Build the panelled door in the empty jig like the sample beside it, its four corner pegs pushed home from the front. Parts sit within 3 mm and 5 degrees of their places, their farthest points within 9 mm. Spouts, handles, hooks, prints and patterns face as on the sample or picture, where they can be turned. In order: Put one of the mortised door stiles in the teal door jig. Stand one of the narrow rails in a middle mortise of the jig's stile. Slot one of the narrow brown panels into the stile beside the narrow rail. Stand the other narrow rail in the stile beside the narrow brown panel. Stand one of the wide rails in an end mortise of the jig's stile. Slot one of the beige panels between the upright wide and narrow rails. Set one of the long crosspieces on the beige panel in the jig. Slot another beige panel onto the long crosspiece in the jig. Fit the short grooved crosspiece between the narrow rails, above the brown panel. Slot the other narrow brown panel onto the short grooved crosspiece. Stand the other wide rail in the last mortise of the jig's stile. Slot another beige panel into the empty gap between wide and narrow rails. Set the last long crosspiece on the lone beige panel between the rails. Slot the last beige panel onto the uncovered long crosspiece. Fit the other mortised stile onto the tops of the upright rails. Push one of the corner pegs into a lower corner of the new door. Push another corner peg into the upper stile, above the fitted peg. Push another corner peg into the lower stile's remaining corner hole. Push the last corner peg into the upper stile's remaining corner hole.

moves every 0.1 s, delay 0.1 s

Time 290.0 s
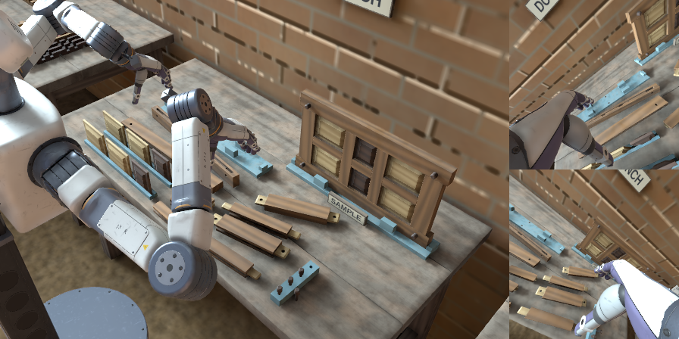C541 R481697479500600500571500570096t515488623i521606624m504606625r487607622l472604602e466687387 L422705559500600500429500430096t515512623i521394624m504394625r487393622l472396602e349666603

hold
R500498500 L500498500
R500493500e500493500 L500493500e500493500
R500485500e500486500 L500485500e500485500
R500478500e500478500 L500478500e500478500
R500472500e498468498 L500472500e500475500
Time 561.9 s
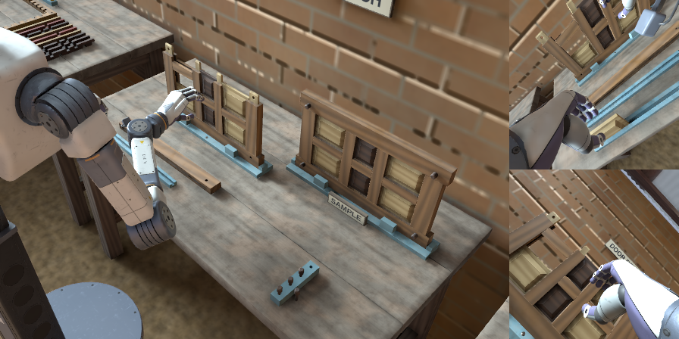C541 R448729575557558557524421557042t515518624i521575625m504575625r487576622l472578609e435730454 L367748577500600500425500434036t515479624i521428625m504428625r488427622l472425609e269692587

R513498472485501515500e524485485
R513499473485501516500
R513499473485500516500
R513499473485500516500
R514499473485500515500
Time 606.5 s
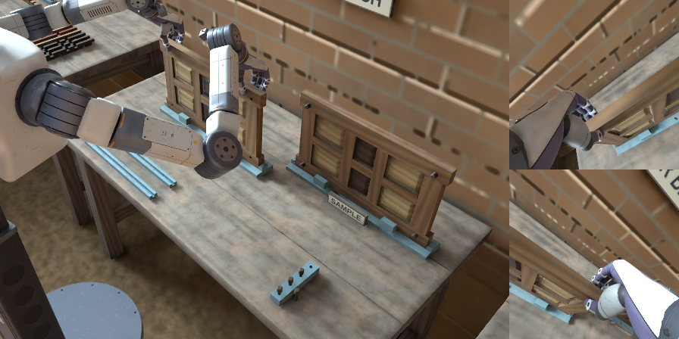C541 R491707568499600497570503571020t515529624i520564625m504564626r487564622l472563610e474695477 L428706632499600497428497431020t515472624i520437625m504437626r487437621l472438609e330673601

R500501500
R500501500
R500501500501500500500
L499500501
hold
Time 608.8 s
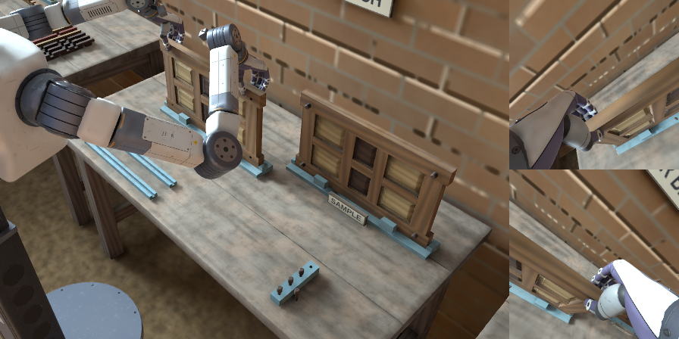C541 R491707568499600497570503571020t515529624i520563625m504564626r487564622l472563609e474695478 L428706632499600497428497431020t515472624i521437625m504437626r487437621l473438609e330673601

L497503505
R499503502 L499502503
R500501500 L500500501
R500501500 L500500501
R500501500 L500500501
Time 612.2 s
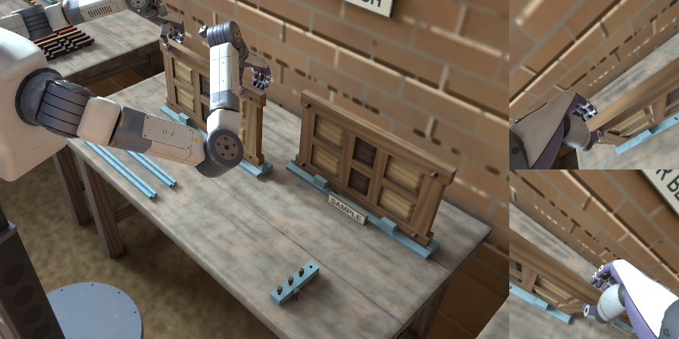C541 R491704568499600498570503571040t515519625i520574625m504574625r487575622l473577609e475693477 L428706632499600497428497431020t515472624i521437625m504437626r487437621l472438609e330673601

R500484500
R500493500
hold
hold
hold
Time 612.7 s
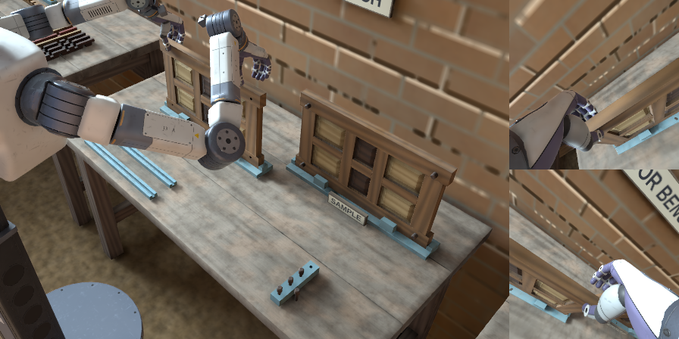C541 R491697568499600498570503571040t515519625i520574625m504574625r487575622l473577609e476690479 L428706632499600497428497431020t515472624i521437625m504437626r487437621l472438609e330673601

hold
Rt500499500i501502500
Rt500493501i501509502m500505501r500495498l500498500
Rt500481501i502520502m501516502r501480487l502484496
Rt500475500i502523500m501525501r502466464l506467481
Rt500477497i502520497m502525499r503473456l506465460
Rt500486497r501488465l502480460
Rl501496474
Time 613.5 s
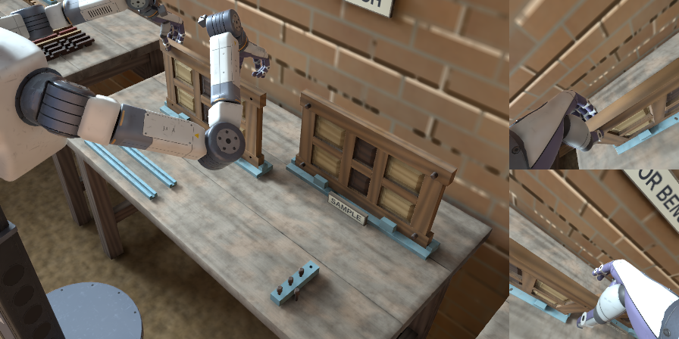C541 R491697568499600498570503571090t515494625i523600626m505599626r489541587l478542588e476690479 L428706632499600497428497431020t515472624i521437625m504437626r487437621l472438609e330673601

Rr500500495l500502491
Rm500501500r501500498l500501497
Rr501500498l500501497
Rr500501496
hold
hold
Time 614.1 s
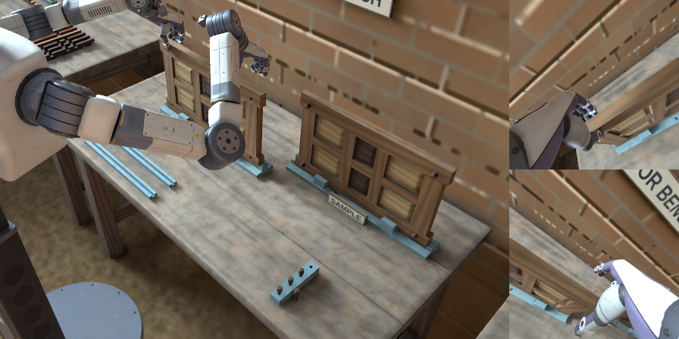C541 R491697568499600498570503571096t515488623i524605624m506606625r490540567l478539560e476690479 L428706632499600497428497431020t515472624i521437625m504437626r487437621l472438609e330673601

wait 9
R500500497502501500500t500512502i500493501m500493500
R500501492505502499500t500517502i500488501m500488500
R500501483511503499500t500515501i500487500m500488500
R499502476515504498500t500510500i500490500m500488500 Li500514496r501504499l500504499
R499501471519505498500t500510500i500489500m500488500
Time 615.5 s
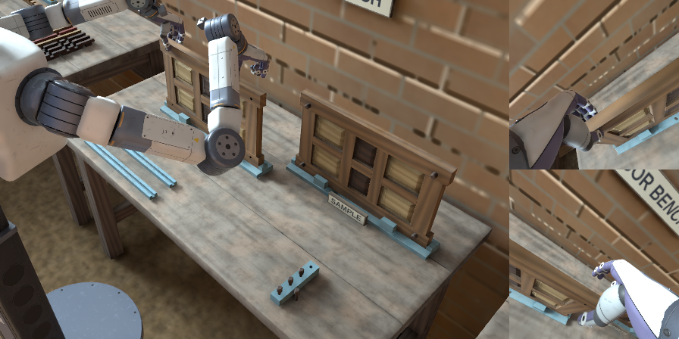C541 R491697565499600505572497569076t515503625i523593626m506595625r490540566l478539560e476692474 L428706632499600497428497431020t515472624i521437625m504437626r487437621l472438609e330673601

R498502469519505498500t500513500i500488500m500488500
R499504468519505498500t500511500i500489500m500488500
R500507466517504498500t500509500i500488500m500488500
R502510463513502499500t500509500i500488500m500488500
R503513460510500499500t500500499i500499500m500498500
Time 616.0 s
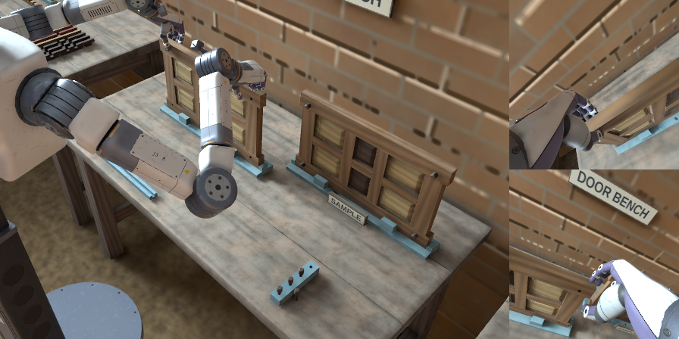C541 R491698551504593535577474559042t515519625i523575626m506576626r490540566l478539560e472698445 L428706632499600497428497431020t515472624i521437626m504437626r488437621l472438609e330673601

R505516459507498500500t501509498i500495499m500495499r500500499l501500499
R506519457505497500500t500504500i500496500m500495500r500500499l501500500
R507521455502497500500t500503500m500495500r500500501
R508523453501496500500i500499500m500499500r500500501
R509524451500495500500t501513497i499493498m500493498r500500498l500500499
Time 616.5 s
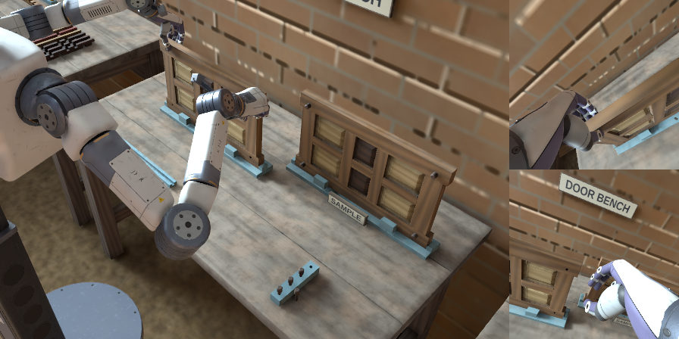C541 R494705531504588546575467557025t516527624i524566626m506567625r490540566l479539559e459696416 L428706632499600497428497431020t515472624i521437626m504437626r488437621l472438609e330673601

R510525451499495501500t500501500i500499500m500499500r500500499l500499500
R510525450498495501500t500505499i500497499m500497499r500500499l500500499 Li499514495m500509496l501504499
R511526450497494501500t499495502i501503501m500503501r500500501l500500501
R511527448496493500500t499496501e471489476
R511528448495492500500e473499485
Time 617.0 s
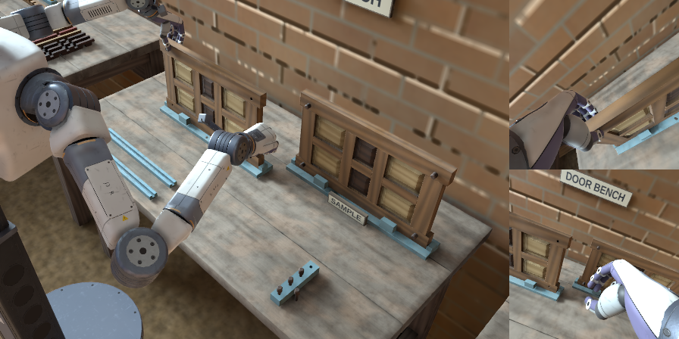C541 R498717507499589545570468564017t516532624i523563625m506564624r490540565l479539559e442692398 L428706632499600497428497431020t515472624i521437625m503437626r488437621l472438609e330673601

R511528448494492500500i500501500e473511493
R512529448494492501500e477515498
R511529449494492501500
R511529448494492501500
R511529447494491500500
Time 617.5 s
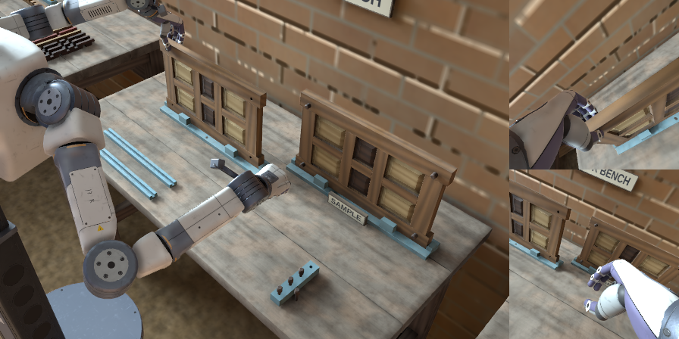C541 R504731481493593537561475575023t515528624i524566625m506566625r490540566l479539560e430695394 L428706632499600497428497431020t515472624i521437625m503437625r488437621l472438609e330673601

R512529447494491500500
R512529448493491500500
R512529448493492501500
R512529448493492501500
R511529449494492501500
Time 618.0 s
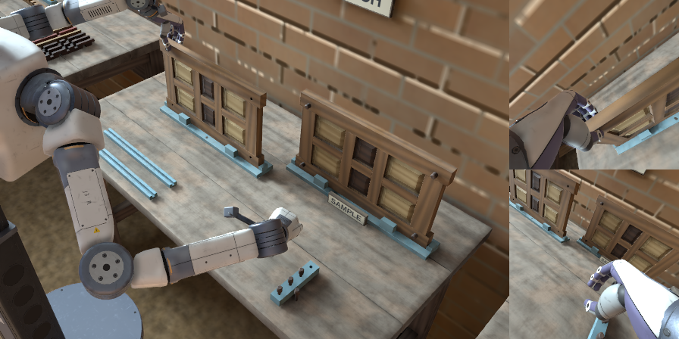C541 R509745455488596526550483585023t515528624i524566625m506566625r490540566l479539560e430696394 L428706632499600497428497431020t515472624i521437625m503437625r488437621l472438609e330673601

R510529456495493500500
R507528466496495500500
R504523481497497500500
R502516493
R501509499
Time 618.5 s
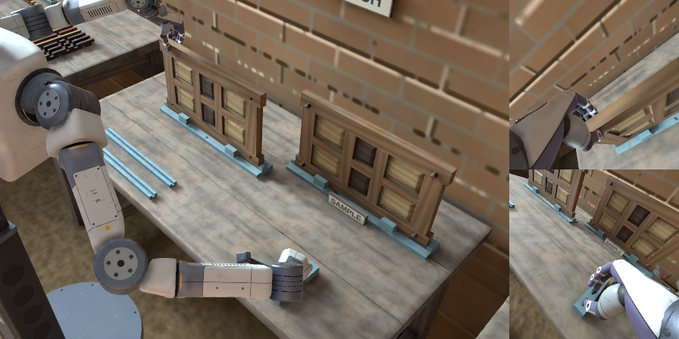C541 R513758436485597518541489591023t515528624i524566625m506566625r490540566l479539560e435697397 L428706632499600497428497431020t515472624i521437625m503437625r488437621l472438609e330673601

hold
hold
hold
R500502500e500497499
R499505500
R499509499
